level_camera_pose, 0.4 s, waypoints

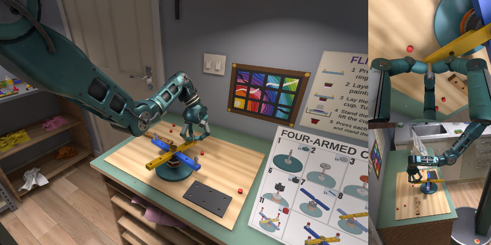R 30 461 654, -7 100 -6, -95 -5 30, 10, tips 0 -13 135, 12 7 135, -11 6 135. Base. Camera 547, -1 50 87, 100 1 0
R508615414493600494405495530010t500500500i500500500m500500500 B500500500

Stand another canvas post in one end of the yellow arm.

R507614414498600498404499529000t500517486i477486478m523486476
